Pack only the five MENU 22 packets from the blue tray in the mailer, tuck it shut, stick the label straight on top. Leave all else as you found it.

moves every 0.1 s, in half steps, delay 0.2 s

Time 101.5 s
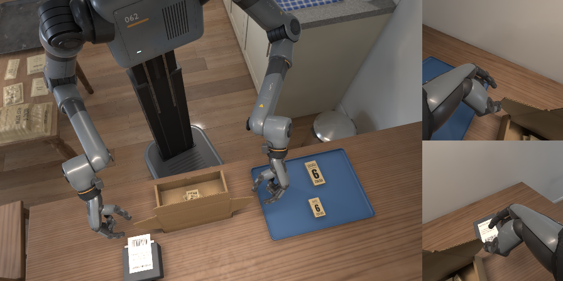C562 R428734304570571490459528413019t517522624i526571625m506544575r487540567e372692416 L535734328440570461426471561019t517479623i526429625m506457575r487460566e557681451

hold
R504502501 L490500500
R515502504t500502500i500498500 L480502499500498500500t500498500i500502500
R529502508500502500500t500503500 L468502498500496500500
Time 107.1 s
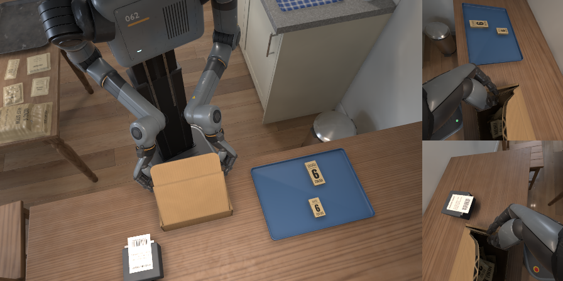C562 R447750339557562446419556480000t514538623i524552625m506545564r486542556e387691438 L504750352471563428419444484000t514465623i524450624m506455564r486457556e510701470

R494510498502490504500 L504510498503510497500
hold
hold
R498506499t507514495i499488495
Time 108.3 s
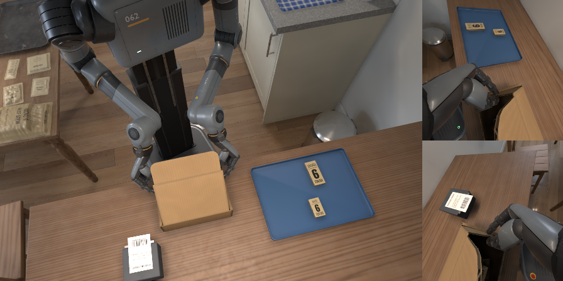C562 R445752342558564450419554475001t514533624i524556625m506545564r486542556e383689439 L505752353469564430417446488000t516465623i524449624m506455564r486457556e512701471

R477496548512470502500t502490500i501511500m500500506r500498506e432462505 Lt505491498r500500501
R473494524514456501500t501485500i501515500m500500506r500499506e409464470
R471490497514446501500t501483500i502517500m500500505r500499505e399468434 Lm500500501
R475484477512442502500t501482500i502518500e399466409
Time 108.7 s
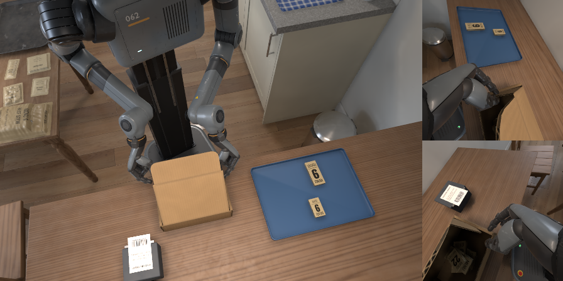C562 R441751352566567467425556463016t516524624i525568625m506544571r487540563e370682439 L505752353469564430417446488000t516465624i524449625m506455564r486457557e512701470

R481480467512442502500t500481500i501518500m500500502r500500502e407458389 Lt504492498
R486478460509440502500t500485500i501515500e420452376
R488478457507440503500e435446371
R491480454505442507500e453440367
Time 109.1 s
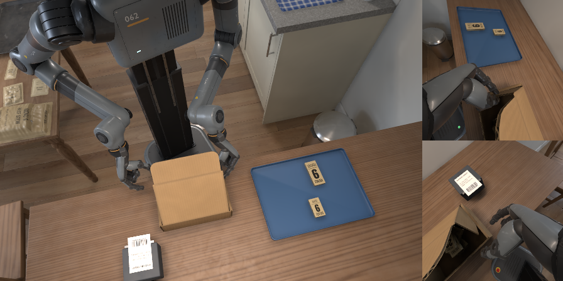C562 R437747347572569503447558438049t517502624i527590625m506544574r487540566e350673417 L505752353469564430417446488000t517465624i524449625m506455564r486457557e512701470

R498480452502442507500e471436369
R502480450502442507500
R506480448501444508500
R510482446500444510500
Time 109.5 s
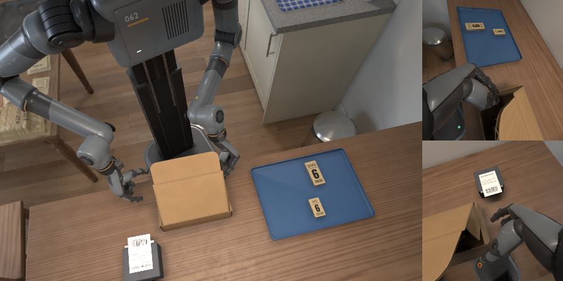C562 R436743338560572535476558422054t517498624i528594625m506544574r487540566e343660389 L505752353469564430417446488000t517465624i524449625m506455565r486457557e512701470

R516484448500444510500
R521486448500444510500
R529490449500444513500
R539494452500444513500
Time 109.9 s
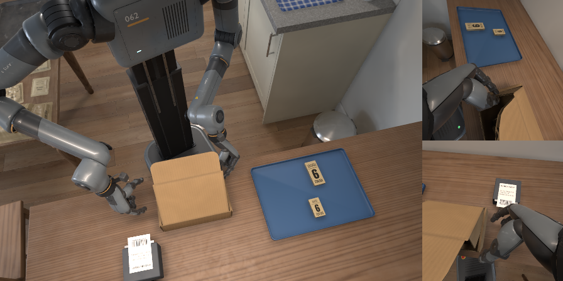C562 R438740328535576555507557418054t517498624i528594625m506544574r487540567e348654368 L505752353469564430417446488000t517465624i524449625m506455565r486457557e512701470

R546498452501444511500
R553504456503446512500
R561510459503448512500
R569518465505448509500
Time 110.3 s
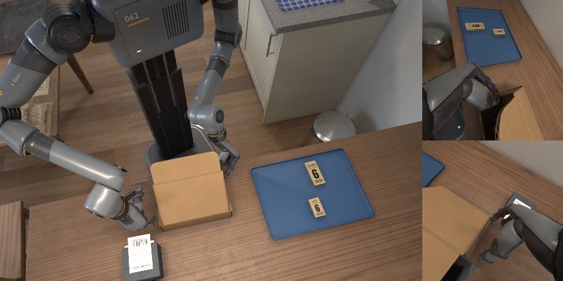C562 R446740318502577564535560428054t517498624i528594625m506544574r487540567e363661354 L505752353469564430417446488000t517465624i524449625m506455565r486457557e512701470

R575526473507450508500
R581534483506454505500
R579540491506458502500
R561540500506466499500
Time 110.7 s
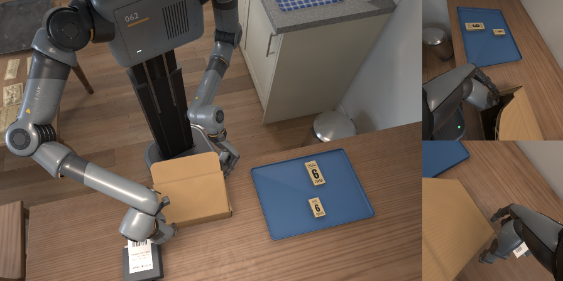C562 R461745312474573563555565448054t517498624i528594625m506544574r487540567e388668343 L505752353469564430417446488000t517465624i524449625m506455565r486457557e512701470

R540534504504478498500 L498504499
R517520504501488498500
hold
hold
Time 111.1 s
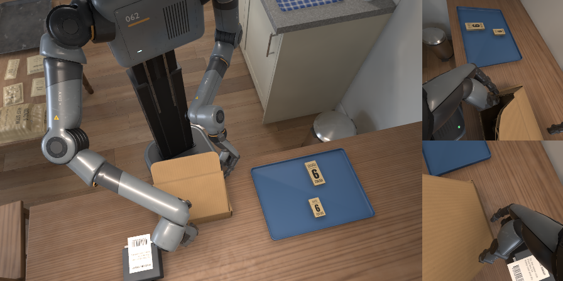C562 R471752313462570560564567462054t517498624i528594625m506544575r487540567e404671341 L505752353469564430417446488000t517465624i524449625m506455565r486457557e512701470

R498500499498502499500
hold
R500508503 Lt502496499i500502499
R495520509500502500500 L497504500t501500500i500500501
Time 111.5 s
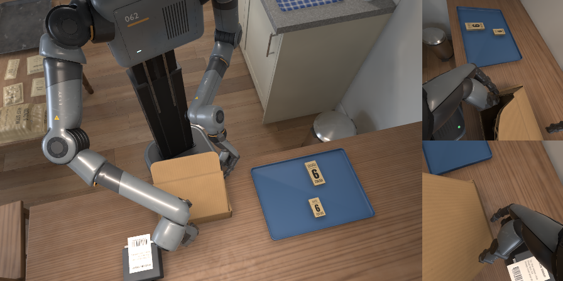C562 R471752312463571559564566461054t517498624i528594625m506544575r487540567e403671341 L505752353469564430417446488000t517465624i524449625m506455565r486457557e512701470

R493528512 L499504502t500501500i500499500
R494526511500502500500 L497502503t500502500i500498500
R497518507 Lt500502500i500498500
Lt500502500i500497500
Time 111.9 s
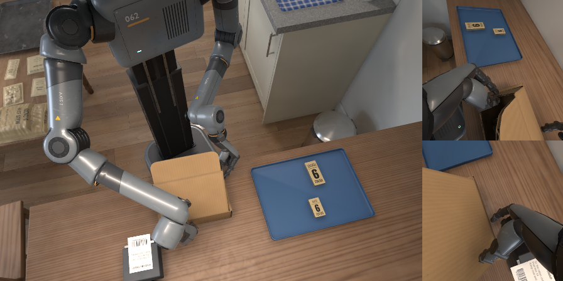C562 R470757315463571560564566461054t517498624i528594625m506544575r487540567e403673343 L505752353469564430417446488000t516467624i524447625m506455565r486457557e512701471

R499502502t500501500 L496500512t500507500i501488500m500501504r500501503
R499502502t500502500 L492500532t500510500i501483499m500500506r500501505
L493496543496504499500t500507500i501488500m500500506r500501505
L501490544491512495500t500502500m500500506r500501505
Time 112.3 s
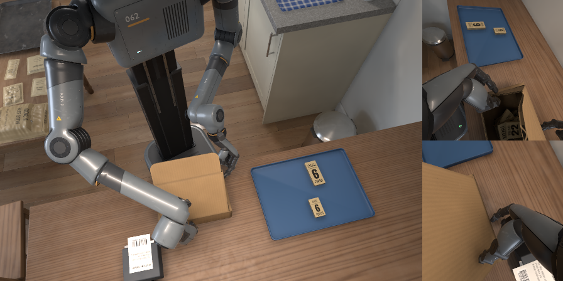C562 R470758315463571560563566461056t517497623i528594625m506544575r487540567e403673343 L504752356468564430417446488010t516473624i525437625m506456568r487458560e512700474

Rt501503500 L515476543485526490500t501500500r500501505e548474562
L528456538475542483500m500500503e580456572
Rt501503500 L534442535465554477500e592440571
L530434529459562472500m500500501
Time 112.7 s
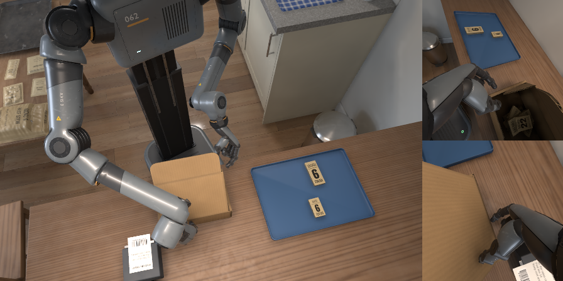C562 R469758315463571560563567461055t517497623i528594625m506544575r487540567e403673343 L506747366459559430413452510016t517476624i526431625m506456574r487460566e522694487

Rt500504501 L519432521455564467500
Rt501504501 L507432513453562462500
L497438507451560458500
L489446507448558453500
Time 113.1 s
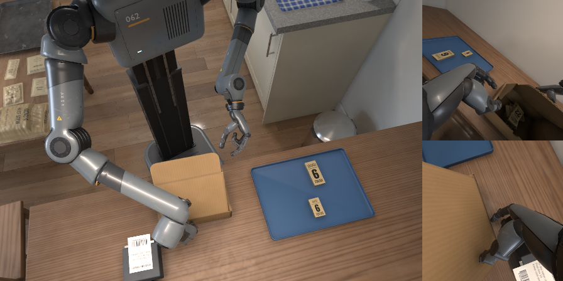C562 R470758315463571560563567461054t516498623i528594625m506544575r487540567e403673343 L510731371441549436422485560016t517476624i526431625m506456575r487460566e532682500

L485454506446554449500e362538497
L480454502443550446500
L475456496440546447500
L472462493439542446500
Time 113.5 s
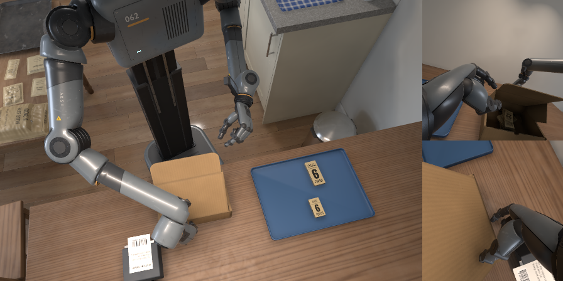C562 R469757315463571560564566461053t517499624i528594625m506544575r487540567e403673343 L506720372434549443458539582016t517476624i526431625m506456575r487460566e509688501

L469464491438538443500
L462468490439536441500e508524458
L459472490438536440500e515522456
L459476490438534440500e524520458
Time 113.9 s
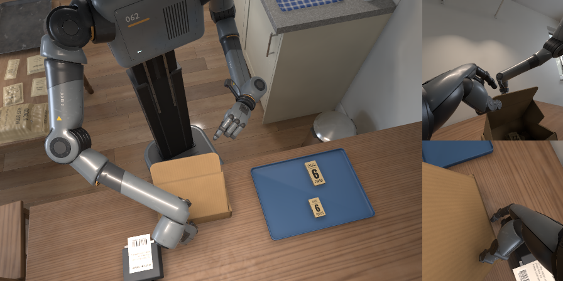C562 R470758315463571560564566461053t517499624i528594625m506544575r487540567e403673343 L499712370438549439506581558016t517476624i526431625m506456575r487460566e507694492

L458480489438534440500e532516457
L457484486438534440500e536514455
Rt501501500 L457486486438534440500e540512453
L458490485439534438500e546510452
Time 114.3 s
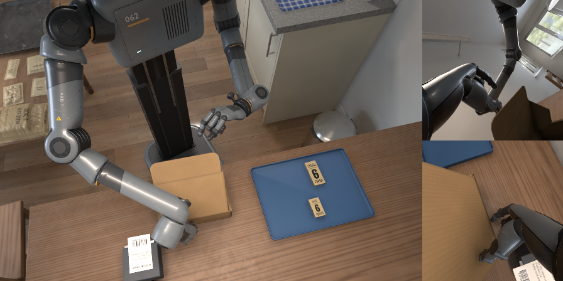C562 R469758315463571560563566461053t517499624i528594625m506544575r487540567e403673343 L490707368443545431554583509016t517476624i526431625m506456575r487460566e513697483

L460494486441536440500e550506448
Rt501501501 L461496484442538441500
L463500483442542441500
L465504482445546441500
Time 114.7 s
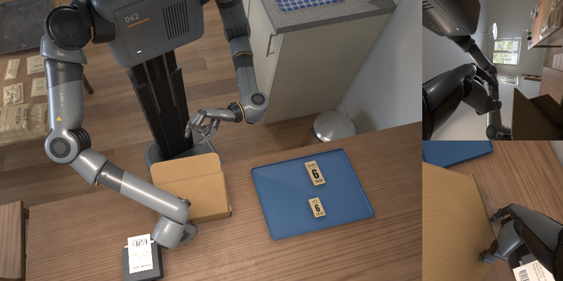C562 R469758315463571560564566461053t517499624i528594625m506544575r487540567e403673343 L481706364442537427580544459016t517476624i526431625m506456575r487460566e523699471

L470508483449550442500
Rt500501500 L474512482452554441500e553480412
L482514481462550449500
L491516482473542460500
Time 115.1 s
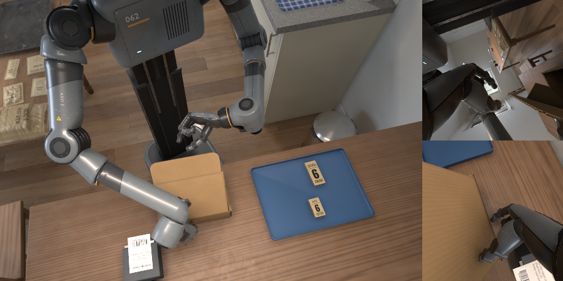C562 R469758315463571560564566461053t517499624i528594625m506544575r487540567e403673343 L474708361432537436564485424016t517476624i526431625m506456575r487460566e536696454

L496514489484530475500
Rt500501499
L500500500
L500498503500500500500
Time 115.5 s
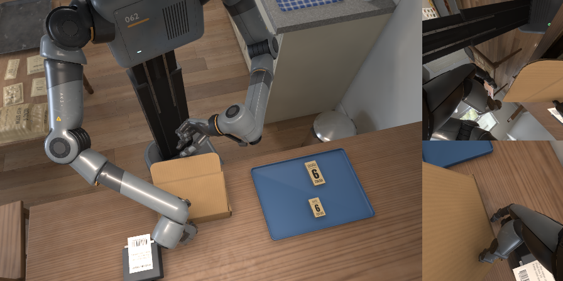C562 R469758315463571560564566461053t517499624i528594625m506544575r487540567e403673343 L472711358427543446540463416016t517476624i526431625m506456575r487460566e541692443

hold
L503506497t500499500i500501500
Rt500500501 L503516493497502500500
L504524485496504499500t500498500i500502500
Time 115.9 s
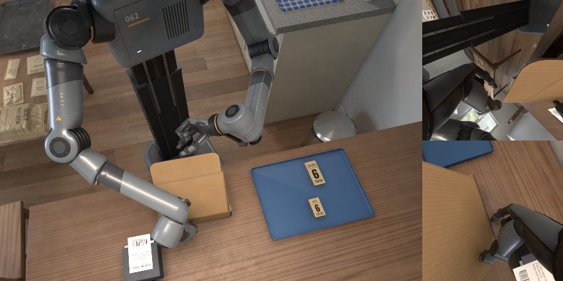C562 R469758315463571560564566461053t517499623i528594625m506544575r487540567e403673343 L473711358427543447540463416016t517476624i526431625m506456575r487460566e541692443

L505530478t500492498i499508498m500500499r500500499
Rt501500500 L504532475t500497500i500502500m500500501r500500501
L504528475t500498500i500501500m500500501
L504520483t500494499i499506499m500500499r500500499
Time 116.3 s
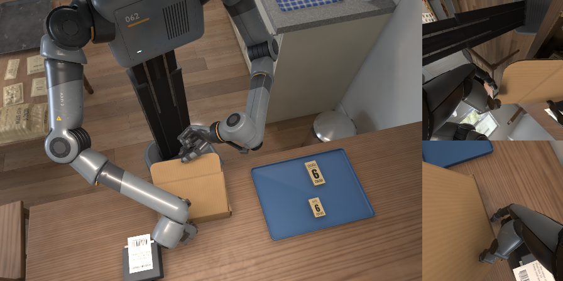C562 R470758315463571560564566460053t516499624i528594625m506544575r487540567e403673343 L473717354426542447538461416008t517471623i525437624m506456574r487460566e540692440

L502514491t499500500i500501500m500500499r500501500
L501508496494500498500t500497500i500503500m500501500r500501500
L502504501481500495500t500498501i500502501m500500501r500500501
R500500500500498503500 L499506507467500494500
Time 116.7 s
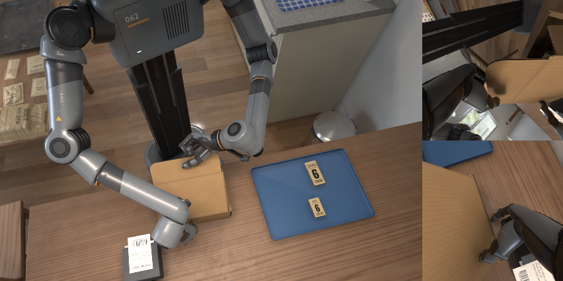C562 R469758315463571560564566461054t517499624i528594625m506544575r487540567e403673343 L474721351426541447538460417005t517469623i525438624m506456574r487460567e540692438

R502500501501494506500 L498508512453500491500t500496500i500504500e497514562
R500498503501492506500t500499500 L499512514446500490500t500495500i500505500
R500498503500490503500 L499520517442500489500t500499500i500505500
R499498502500490503500 L497528520439500490500i500505500
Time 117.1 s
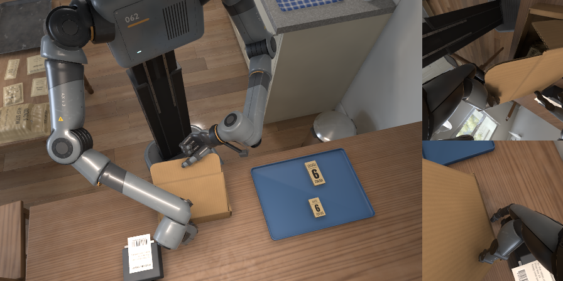C562 R469758315459569559563569463054t517499624i528594625m506544575r487540567e405673343 L474722353428526436535433434000t517466624i524443625m506456575r487460567e539694450

R499500502500492503500t500501500 L497534520438500488500i500505500
Rt500501500 L499538517436498487500t501490497i500506497m500500499r500500499
R500498500500496500500 L498540512435498489500t502481494i499514493m500500497r500500497
R500498500500494500500 L499542504435500489500t503472489i498522487e434512557
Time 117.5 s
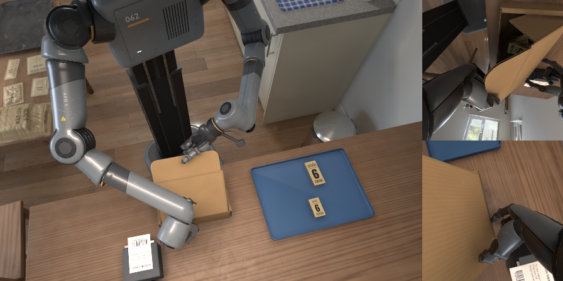C562 R469758315455569557564570467054t517499624i528594625m506544575r487540567e407673342 L473727356429500429528408472000t516467624i524447625m506456575r487460567e535695468

R500500500502496501500 L501544498435500489500i498524487m500500497r500500497e416516540
R502502501 L503544493438498488500t504475490i498523487m500500497r500500497e403518522
R502502501502498501500i500497501 L503542487438498488500m500500497r500500497
L501538486443498491500m500500497r500500497e418516478
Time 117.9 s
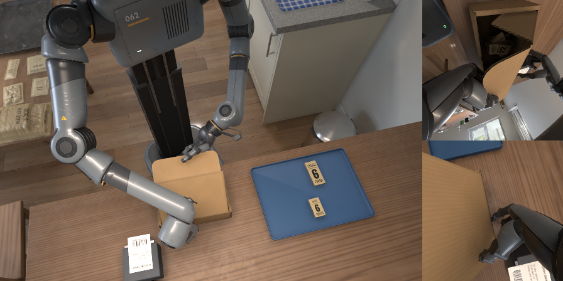C562 R469757315453568556564570468055t517499624i528596624m506544575r487540567e407672342 L473735357428473436520404518000t516463623i524448624m506456571r487460563e518698477

R500500503503498503500i500497501 L503532484461498494500m500500497r500500497e455512469
L501522486477498497500e477508471
R502502504502498501500i500496501 L500510490i498521488m500500497r500499497e490504484
Ri500496500 Le495502493
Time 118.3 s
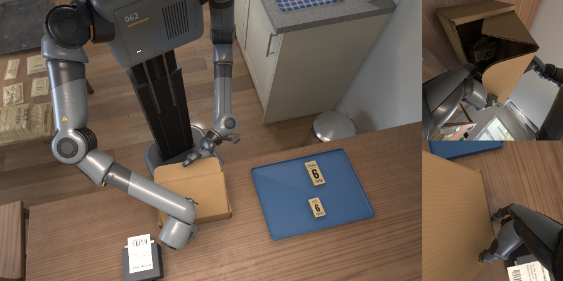C562 R469757315452568556564571469054t517499624i528596625m506544575r487540567e408672342 L473741355426459446515413547000t515462623i524449624m506456567r487460559e507701472

Ri500496500 Lm500500497
Lt506477491m500499498r500499499
R500502503501500498500t500499500 L500502500
R499502502499502494500 L502502504
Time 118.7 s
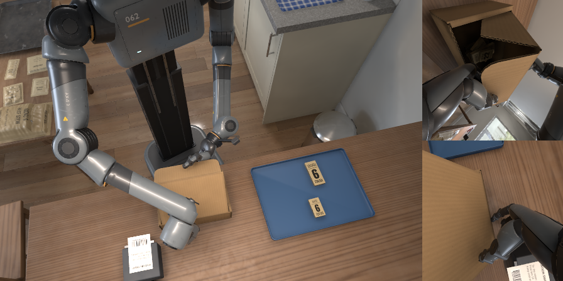C562 R469757315451568555564571469054t517499624i528595625m506544575r487540567e408672342 L473741355426458447514413548000t515461623i524449624m506456564r487459557e506701472

R496500502501504493500 L502506507
R496500502501504496500i500498501 L502510501500500500500
L501512496504500501500t503486495i499514493
Ri500499501 L501516493520500503500t501498499i500502499e528500494
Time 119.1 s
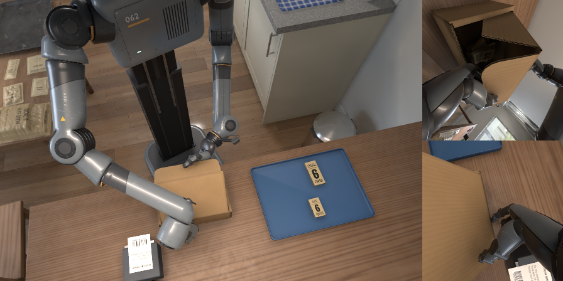C562 R469757315455569557565568468054t517498624i528593625m506544575r487540567e406673342 L473742355427458447514413548000t515461623i524448624m506455564r487458557e506701472

Ri500499500 L499518494535500508500t500501500i500499500e550496499
L498510496545500508500t500502500i500498500
L496504499552500509500t501499500
R500500500 L496502502555500511500t501498499i500498500
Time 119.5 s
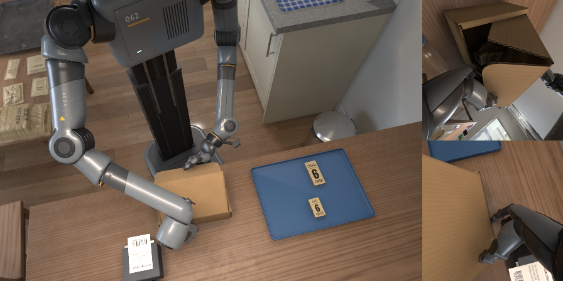C562 R469757315455569557565568467054t517498624i528593625m506544575r487540567e406673342 L473746354428469438518405527000t514466623i524448623m506455564r487458557e516700471

Ri500500499 L495504503560500512500t502500499i501494500m500500501r500500501
L496508505560500512500t503507499i501488501m500501505r500501505
R500502500501502498500i500501500 L497508507561502510500t504510499i501486501m500502507
R499502502501504496500 L496506505561502510500t505508499m500501508r500501505
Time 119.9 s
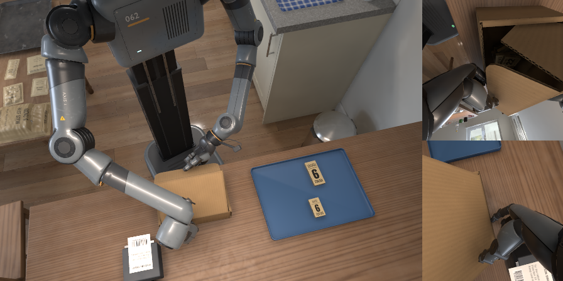C562 R469757315455569557565568467054t517498624i528593625m506544575r487540567e406673342 L473747355430491429526405486006t514472623i525442624m506455565r487458558e535696465

R497502503501508496500 L497504503560500512500t505505500m500500506r500501505
R496502505502512494500 L500508503558500511500t506502500i500498500e519490444
R496504505502512491500 L500510503557502509500t506499501m500500502r500500503e508492445
R496504505502512491500 L500512503552502509500t507496500
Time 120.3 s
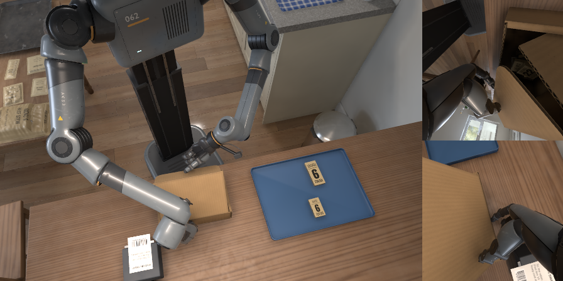C562 R469758315462571560565566464055t517498624i528595625m506544575r487540567e403673343 L472749357430517431533422447022t514483623i525432624m506456574r487460565e543692453

R496504505502512491500 L500512500547500509500t507495501r500500501
R497504503502510491500 L498512499535500508500t506495500
R497502503501508493500 L498508499523502506500
L498504499t503498500
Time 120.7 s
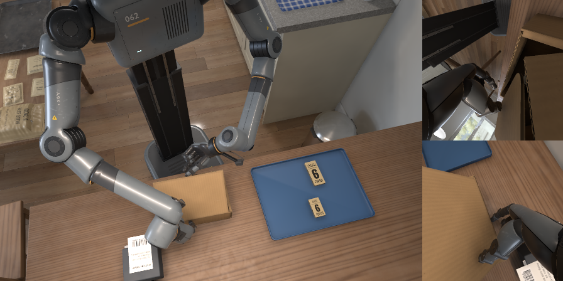C562 R468758316472572563566562458055t517497624i528595625m506544575r487540567e398674345 L472753358428534440537445425017t519477623i525431624m506457575r487460566e543691444

Rt500501500 L500502500504500501500t502500501
Lt501501501
Lt500502501
R497502503500502497500 L498502499503500500500t499503501
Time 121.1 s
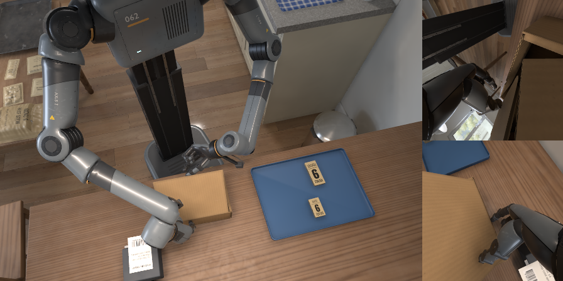C562 R468758316474573564566561457055t516498623i528595625m506544575r487540567e397675345 L472753358427536442537449422014t520474623i525431624m506457575r487460566e543691442

R496504505499506492500 L497508503504500501500
R494508508498508486500t501500500 L498514506506500502500t499504501
R490510510498512480500 L497518507
R488512511496516476500 L497520507t499504500
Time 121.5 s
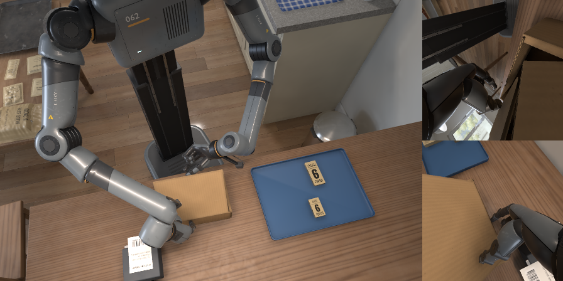C562 R468758317480574564568557455056t516496623i528595625m506544575r487540567e394675347 L472755359427537443538452421014t518475624i525431624m506457575r487460566e542691442

R490514510497516475500t501503501 L495520506t499505500
R491514508496512476500 L496520505
R492514507496508479500t499507502 L499520502t498506500
R493514505497506485500t498509502e476504514 L500514500
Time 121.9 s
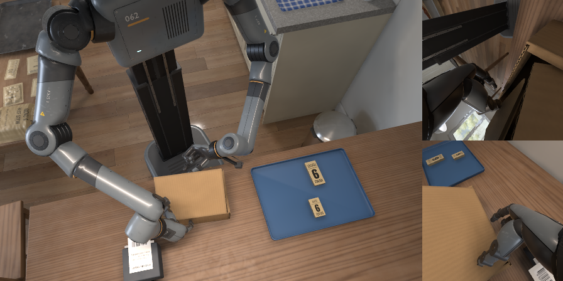C562 R467760318500577564572545447061t518492623i528595625m506544575r487540567e385677352 L471759361427537443538452421014t518475623i525431624m506457575r487460566e540692442

Rt498510502
R496510505498502496500t497511502 L500500497t499506501
Rt497512502 Lt499507501
Rt496512501
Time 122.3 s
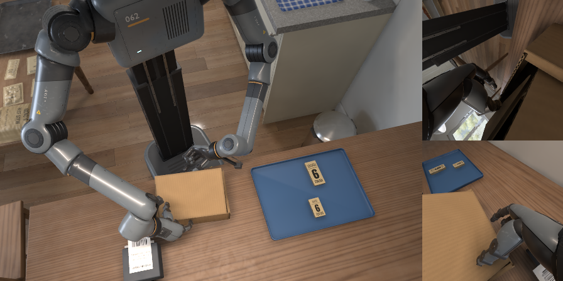C562 R467760318506577564573540444060t519493623i528595625m506544575r487540567e382677353 L472761361427538443538453420015t517476623i525431624m506457575r487460566e540693442

R496510502497502497500i500502500
R489512507496512492500 L500500497
R483512512496522486500t496511502 L499502502
R484514513495520483500 L498500509
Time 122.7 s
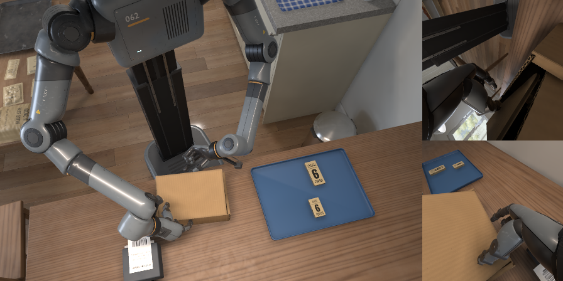C562 R467760318510577563571539441058t518496623i528596625m506544575r487540567e380678354 L472762362427538443538453420016t517477623i525431624m506457575r487460566e540693442

R490518512495512481500 L497496516
R494520511495508478500t498505500 L501494521t499507501
R497518507493504479500t499502500 L506492528
R496514505495502481500t500501500 L509488530t501498500
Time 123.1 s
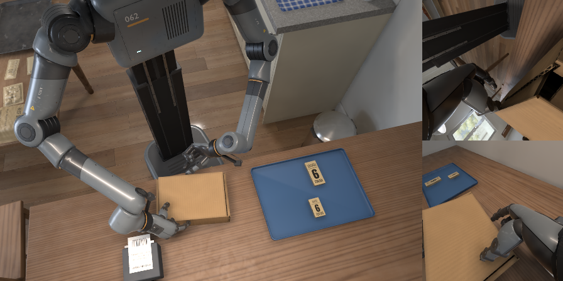C562 R465762320526576560569528433052t515502625i528597625m506544575r487540567e375679360 L472761365427537443538452421020t516481624i525431624m506457575r487460566e541692446

R496512505495502483500t500499500i500499500 L512486527t501495500
R497514507496500486500t500499500 L512486523t501494499
R497514507496500489500t498499499 L512488514
R498514506498500493500t497500499 L508494506
